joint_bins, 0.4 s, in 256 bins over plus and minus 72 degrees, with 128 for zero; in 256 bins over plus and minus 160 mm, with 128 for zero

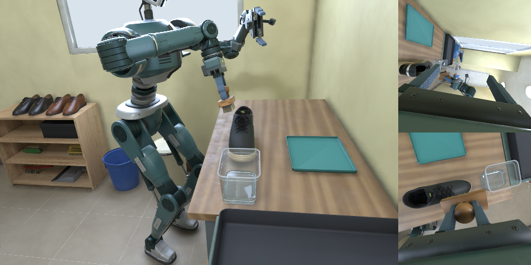R joints 103 51 -91 116 -100 92 46, 466 -215 223, 33 -11 -94, 28 -94 21, 37. L joints 46 58 -20 122 -86 47 76, 474 150 387, 56 -81 -17, -1 -21 98, 110. Torso joints 373. Base. Camera 853 -1054 517, -46 78 -42, 87 48 -7

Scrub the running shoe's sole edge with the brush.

122 139 129 114 128 117 105 0 142 121 111 134 95 142 172 255 128 128 128 128
